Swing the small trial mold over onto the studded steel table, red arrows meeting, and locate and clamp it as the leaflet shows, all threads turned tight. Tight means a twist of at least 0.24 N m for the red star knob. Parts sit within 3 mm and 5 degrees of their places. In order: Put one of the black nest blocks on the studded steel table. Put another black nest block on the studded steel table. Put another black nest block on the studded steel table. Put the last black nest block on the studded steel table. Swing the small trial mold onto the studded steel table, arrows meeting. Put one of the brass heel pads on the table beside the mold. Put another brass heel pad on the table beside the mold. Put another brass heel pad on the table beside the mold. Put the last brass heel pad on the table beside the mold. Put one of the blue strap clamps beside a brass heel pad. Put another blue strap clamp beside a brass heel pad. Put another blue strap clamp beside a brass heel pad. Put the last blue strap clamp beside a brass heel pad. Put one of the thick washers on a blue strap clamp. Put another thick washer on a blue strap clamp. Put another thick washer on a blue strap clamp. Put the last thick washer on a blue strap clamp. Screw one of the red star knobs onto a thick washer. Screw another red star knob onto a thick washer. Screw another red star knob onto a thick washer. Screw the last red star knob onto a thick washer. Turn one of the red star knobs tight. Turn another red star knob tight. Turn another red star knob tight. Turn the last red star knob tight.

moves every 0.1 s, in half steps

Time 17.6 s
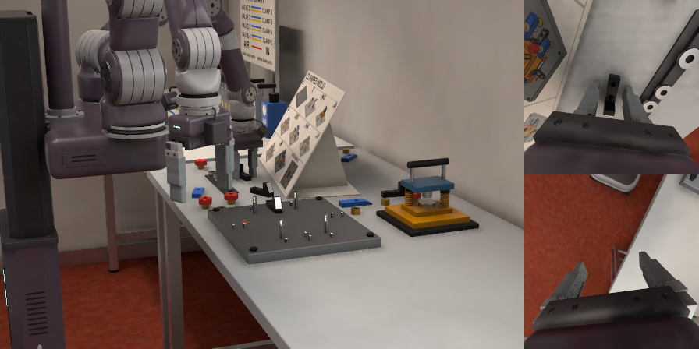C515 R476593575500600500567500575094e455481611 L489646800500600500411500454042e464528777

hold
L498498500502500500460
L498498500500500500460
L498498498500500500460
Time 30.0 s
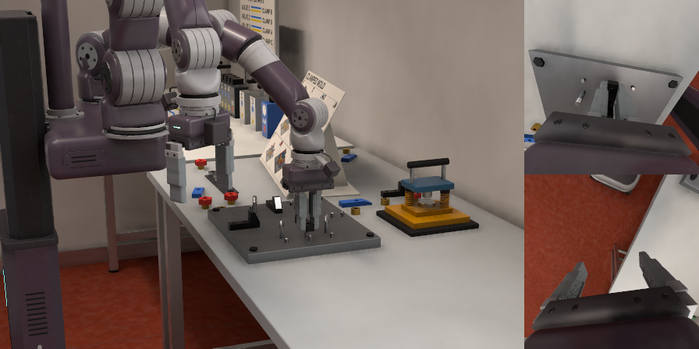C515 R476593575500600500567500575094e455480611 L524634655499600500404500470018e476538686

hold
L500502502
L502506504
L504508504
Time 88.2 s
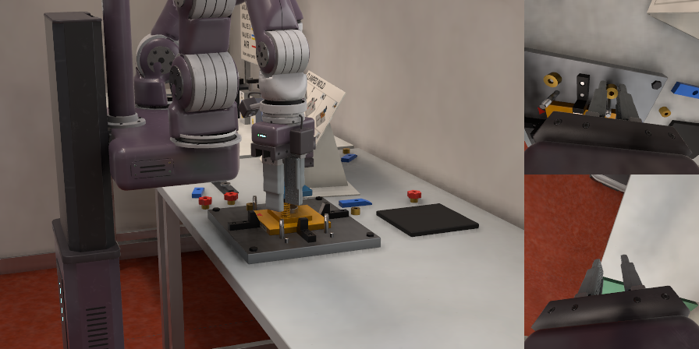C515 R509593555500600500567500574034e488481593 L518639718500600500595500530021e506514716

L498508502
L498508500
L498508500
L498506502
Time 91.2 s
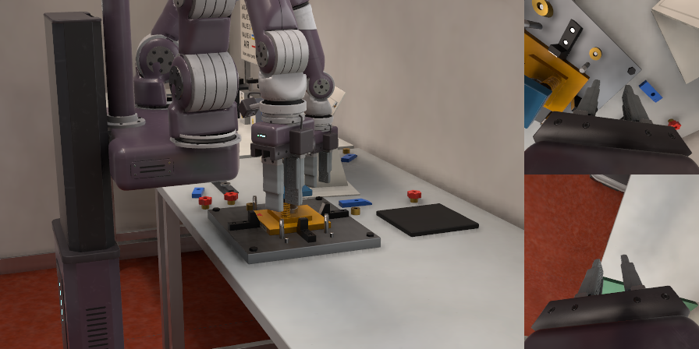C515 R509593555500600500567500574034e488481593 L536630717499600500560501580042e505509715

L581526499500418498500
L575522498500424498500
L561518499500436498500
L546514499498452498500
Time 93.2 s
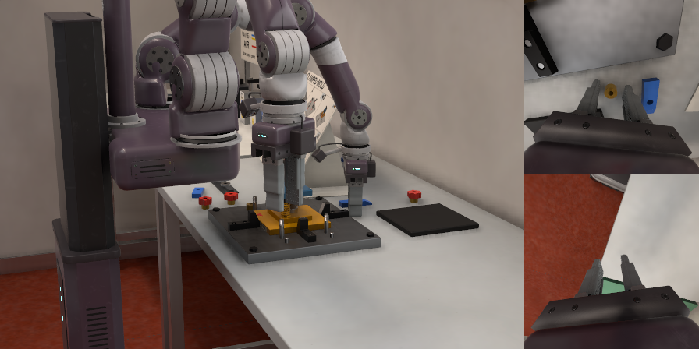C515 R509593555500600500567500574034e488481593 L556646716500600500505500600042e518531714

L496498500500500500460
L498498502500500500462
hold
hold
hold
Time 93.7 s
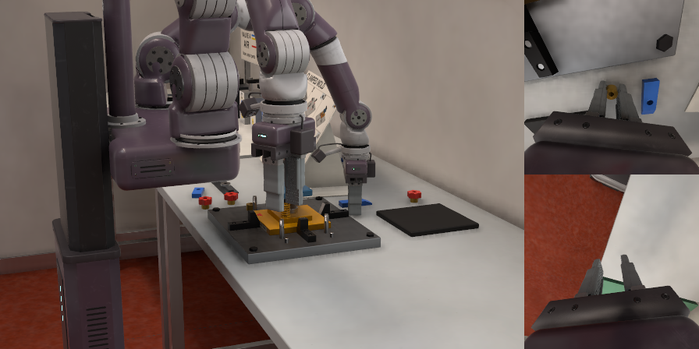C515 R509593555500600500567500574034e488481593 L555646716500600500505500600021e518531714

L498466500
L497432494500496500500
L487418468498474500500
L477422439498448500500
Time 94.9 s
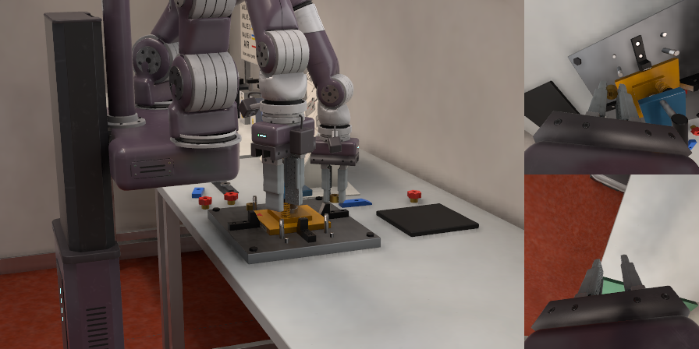C515 R508593555500600500567500574034e488481593 L538626668500600501402500520021e503510683

L476544441498450500500
L489554475498476500500
L496536496
hold
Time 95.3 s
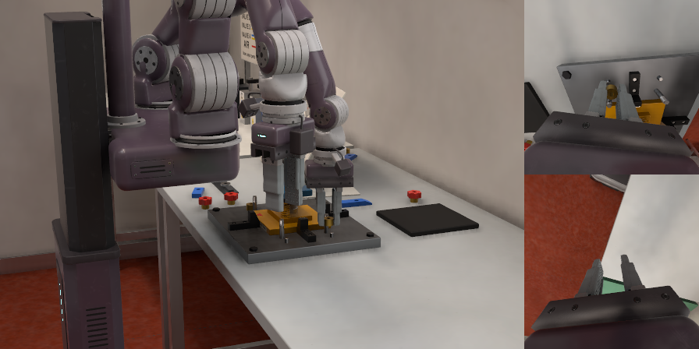C515 R509593555500600500567500574034e488481593 L535635659500600501400500496021e504518676

L498500502
hold
L498500500
L502502498
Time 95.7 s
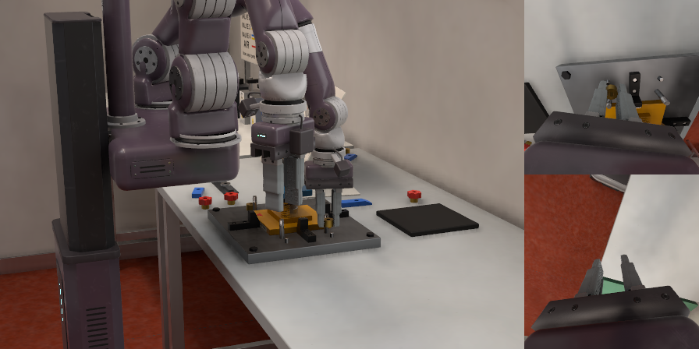C515 R508593555500600500567500574034e488481593 L535635659500600501400500496021e504518676

L504506498
L504508498
L504508498
L504508498
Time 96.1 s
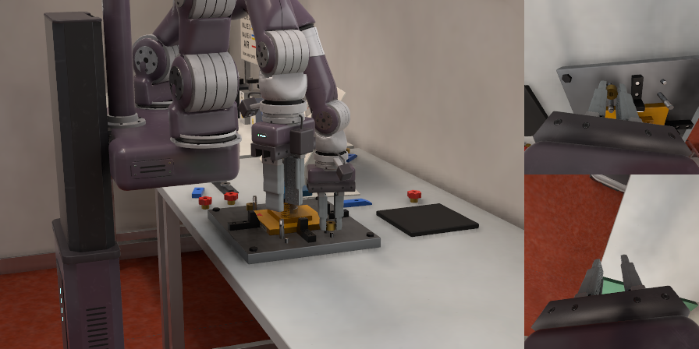C515 R509593555500600500567500574034e488481593 L536637659500600501400500496021e505520676

L502508498
L500508500
L498508502
L498508502
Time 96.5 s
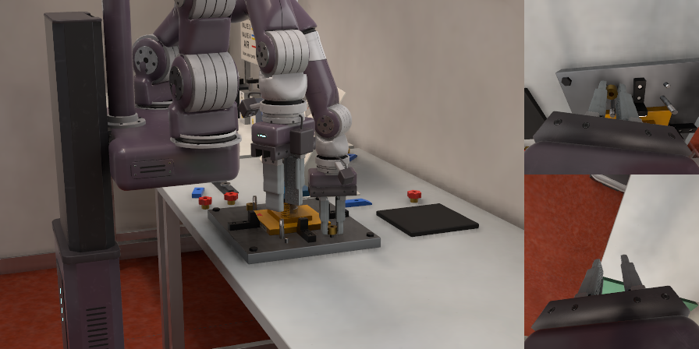C515 R509593555500600500567500574034e488481593 L537639658500600501400500496021e506522675

L498510502
L498510502
L498508502
L498508502
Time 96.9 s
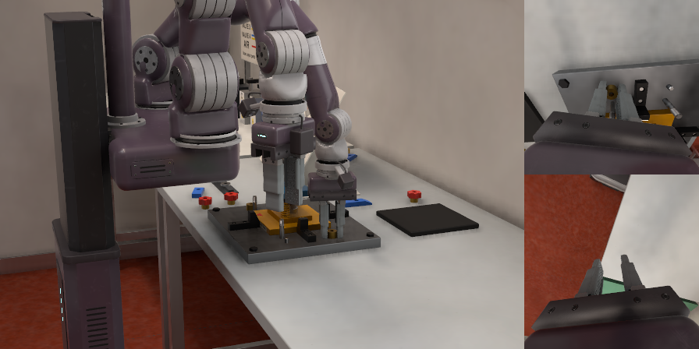C515 R509593555500600500567500574034e488481593 L537641658500600501400500496021e507523675

hold
L500498502
hold
hold
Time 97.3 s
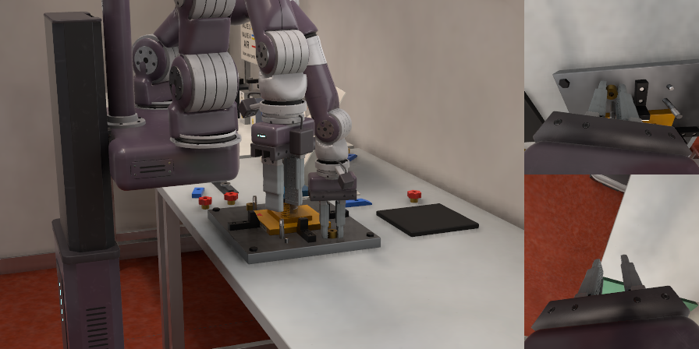C515 R509593555500600500567500574034e488481593 L537641658500600501400501496021e507523675

hold
hold
hold
L498500500500500500512
L498498500
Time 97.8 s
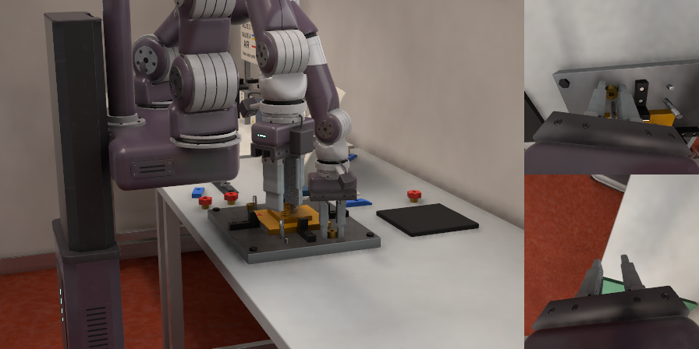C515 R508593555500600500567500574034e488481593 L537641659500600501400500496023e507523675

hold
hold
L498498502
L498476502
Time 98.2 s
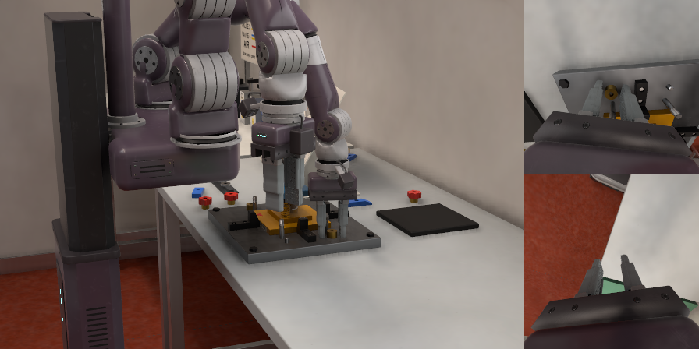C515 R508593555500600500567500574034e488481593 L537641658500600501400500496033e507523675

L498448502498500502500
L499420512498502502500
L501402530500502500509
L503404559500506500500
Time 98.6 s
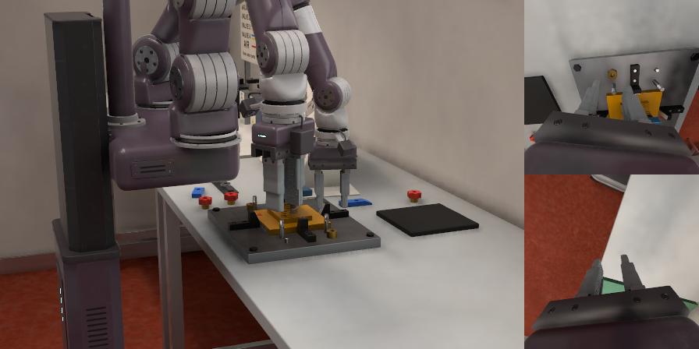C515 R508593555500600500567500574034e488481593 L537623663501600500400501498042e502511680

L506422587500510502500
L508434604502510502500
L510438612502510500500
L509440614502512500500
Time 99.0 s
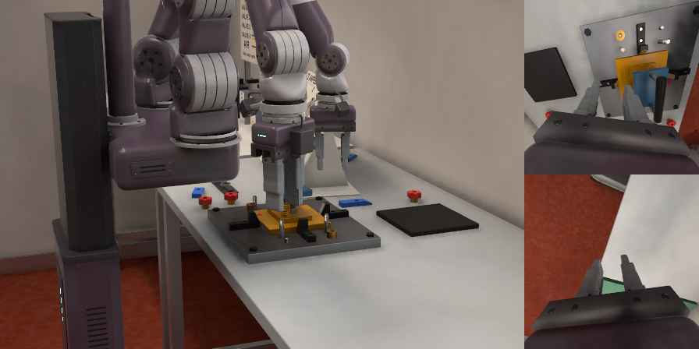C515 R509593555500600500567500574034e488481593 L539609685500600499400500506042e497499694

L508440612502512500500
L508440610502512500500
L508440612502512500500
L509440614502510500500
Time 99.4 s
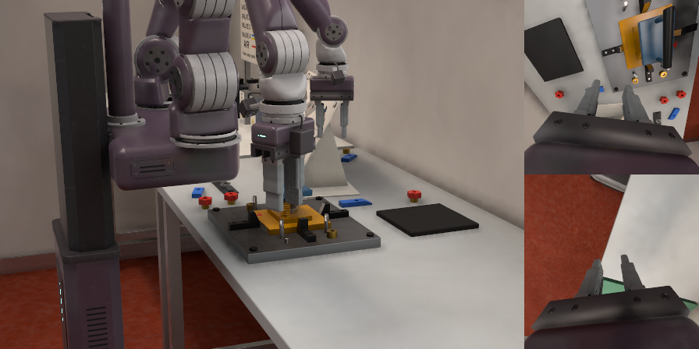C515 R508593555500600500567500574034e488481593 L541596708500600499401500515042e491492707

L509438614502510500500
L509440614502512500500
L510440612502512500500
L506450593502510502500
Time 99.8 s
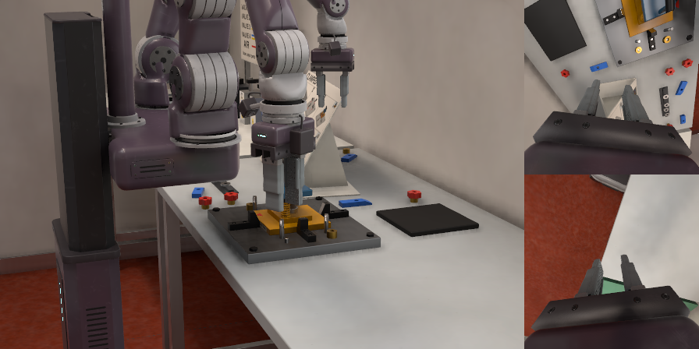C515 R508593555500600500567500574034e488481593 L543583731500600499403501523042e487488717

L504464569504506502500
L504474553504504500500
L503474547502504500500
L501476542500504500500
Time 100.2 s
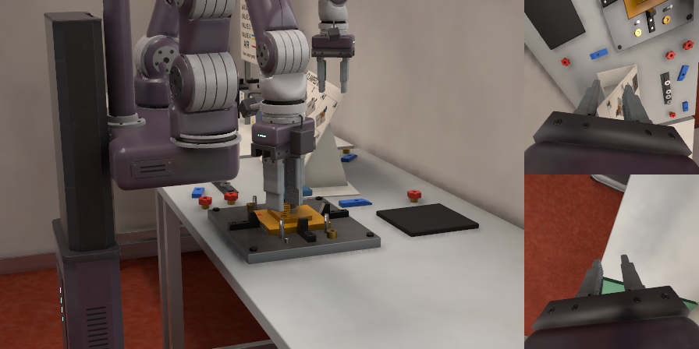C515 R509593555500600500567500574034e488481593 L544577742499600499404500526042e487488722

L501486530
L498494514502502498500
L498500504
hold
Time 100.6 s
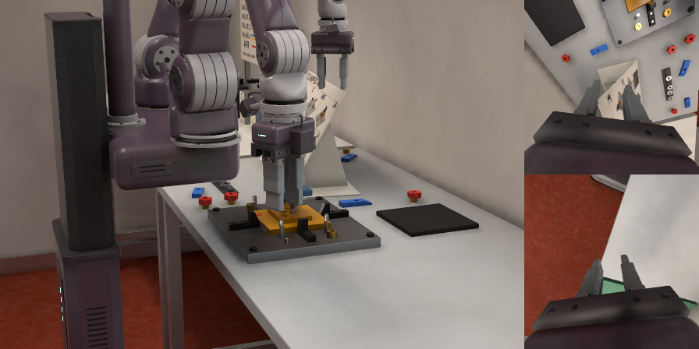C515 R509593555500600500567500574034e488481593 L544577744500600500404500527042e486488723

hold
hold
hold
R498488502e500490500 L498490502e500490500
R498476500e500478500 L498476500e500478500
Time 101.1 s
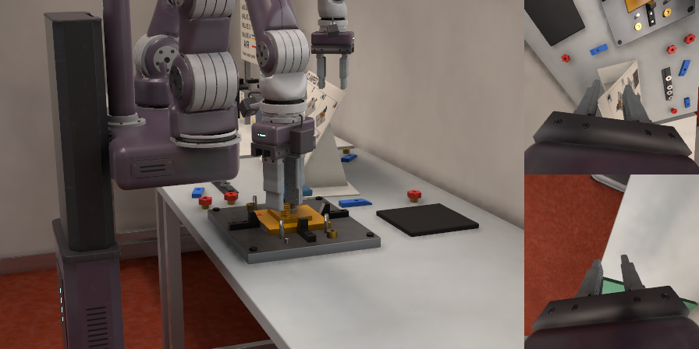C515 R509592555500600500567500574034e488480593 L544576744500600500404500527042e486487723

R498470500e500472498 L498470500e500472500
R498478502e500478498 L498478500e500478500
L498490502
hold
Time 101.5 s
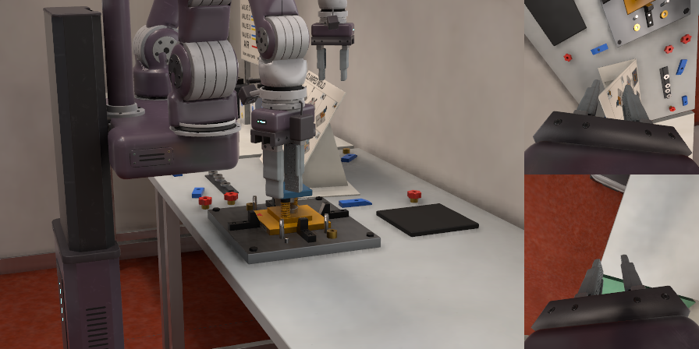C515 R509588555500600500567500574034e488476593 L544572744500600500404500527042e487483723

hold
hold
hold
B500501500
B501507498
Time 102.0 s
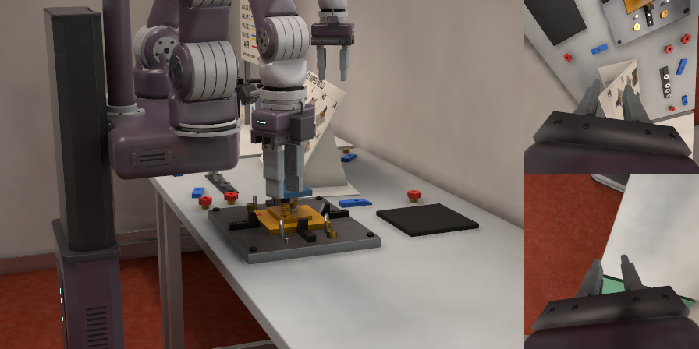C515 R508588555500600500567500574034e488476593 L544571744500600500404500527042e486483723

B503516495
B506526492
B508535490
B509543487
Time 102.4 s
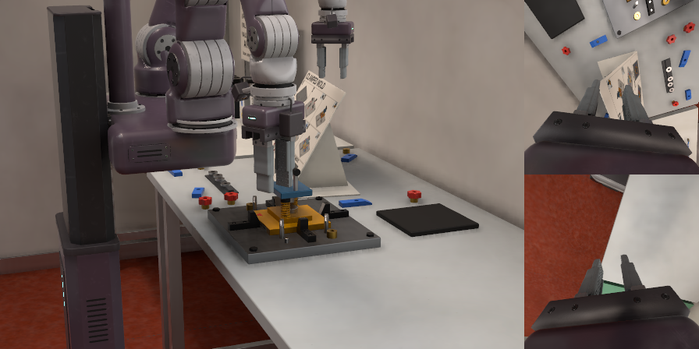C515 R504588566500600500569500573034e486476603 L545571755500600500405500530042e487483733

B511550485
B512556483
B513561482
B514565481
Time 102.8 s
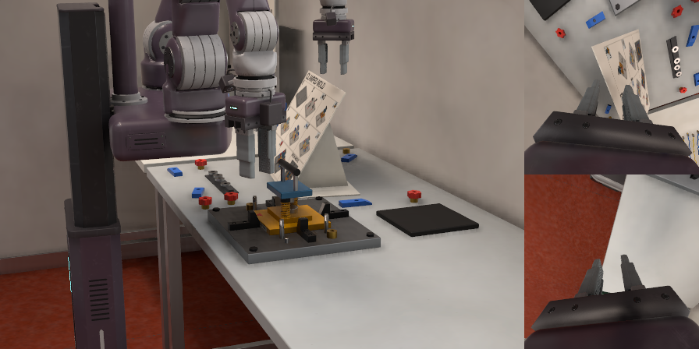C515 R497588588500600500572500569034e481476625 L547571774500600500406500535042e488483755

B515567480
B515569480
B515568480
B515566480
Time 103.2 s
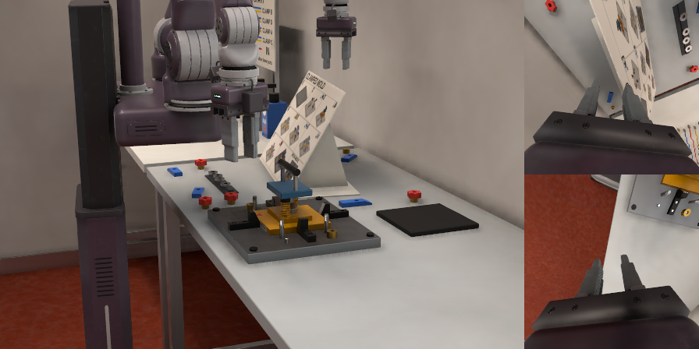C515 R491588612500600500576500565034e476476652 L551572795500600500408500540042e491483782

B514562481
B512557483
B511551485
B510544487
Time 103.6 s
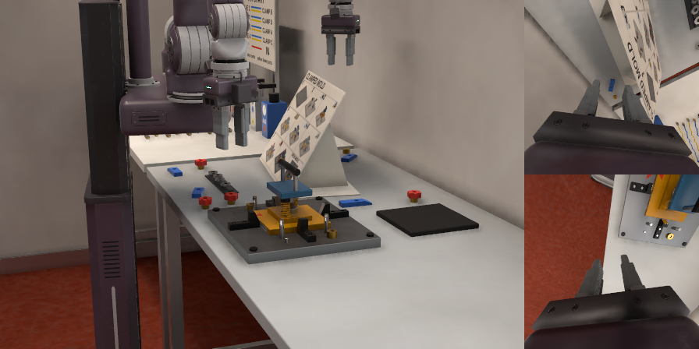C515 R486588638500600500580500561034e473476676 L556572818500600500411500545042e495483805

B508536489
B506528492
B504519495
B502510497
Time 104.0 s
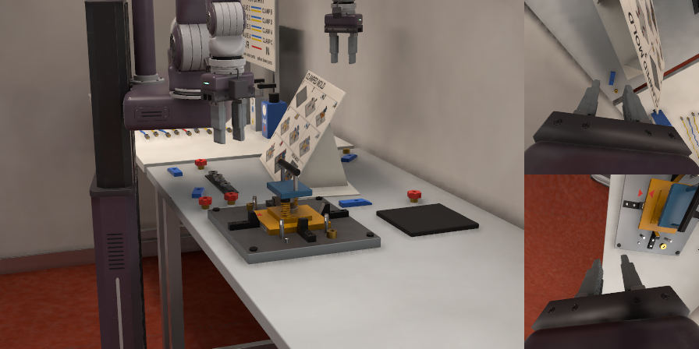C515 R485587648500600500581501559034e473476688 L559572826500600500412500547042e498483816

hold
hold
hold
hold
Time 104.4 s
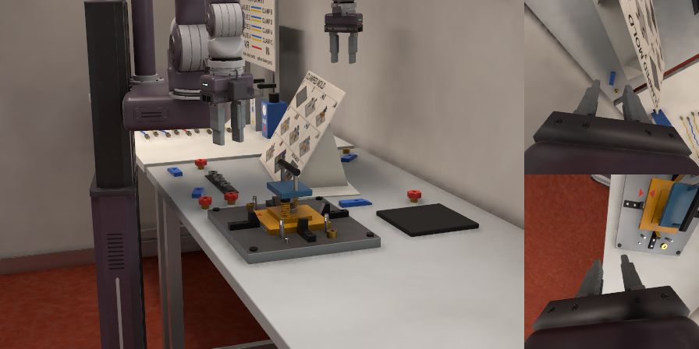C515 R484588647500600500581500559034e472476689 L559571825500600500412500547042e498483817

hold
L500520516500494500500
L503544528500486500500
L504562539498480500500
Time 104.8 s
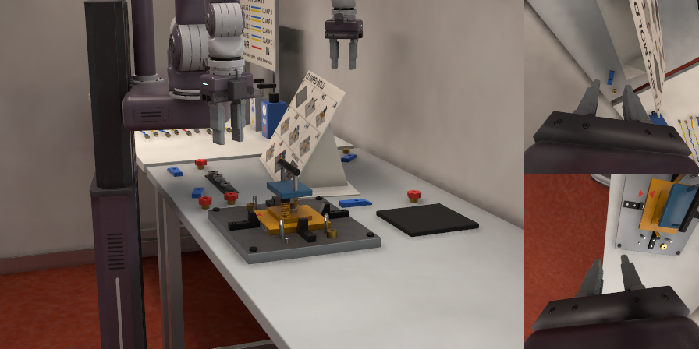C515 R484588648500600500581500559034e473476689 L559576828500600500409500543042e500485818

L505572547500476500500
L506586555500472500500
L507596561500468498500
L507602565500466498500
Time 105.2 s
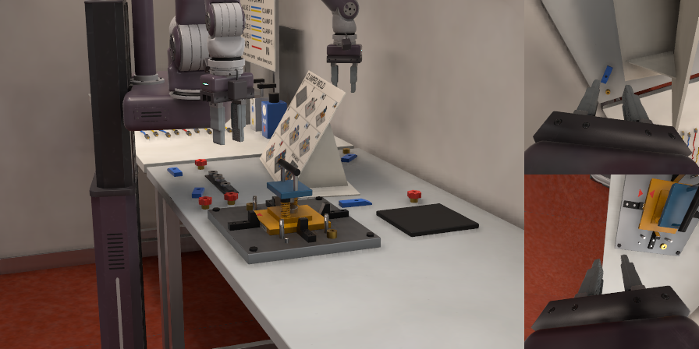C515 R485588648500600500581500559034e472476689 L561597841499600499402500520042e509494825

L509606567502466498500
L509608567502466498500
L509606567502464498500
L507600563502466498500
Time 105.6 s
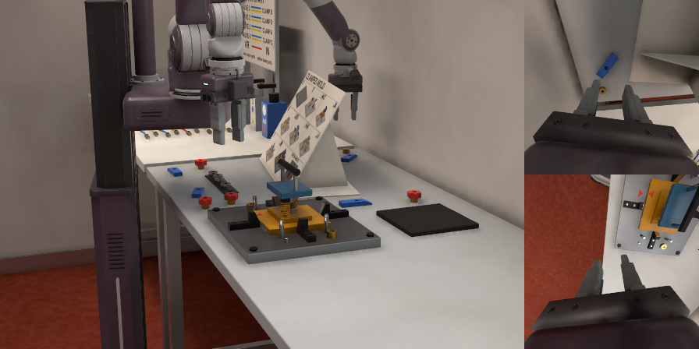C515 R485588648500600500581500559034e472476689 L563620854499600499400499495042e518511836

L507592559502470498500
L509572559502478498500
L509550559502484496500
L510526555502490496500
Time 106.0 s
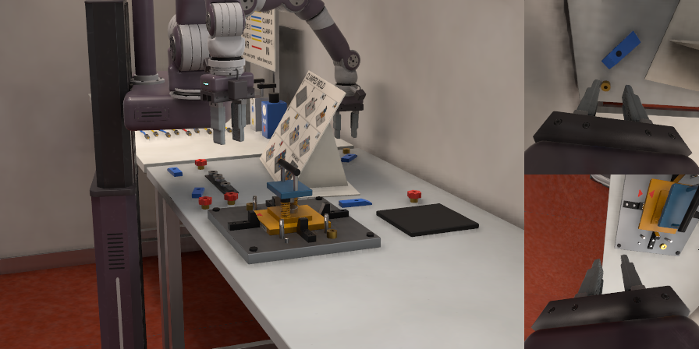C515 R485588648500600500581500559034e472476689 L566634867499600499402499479042e522527844

L509508547
L505500531
hold
L500498502
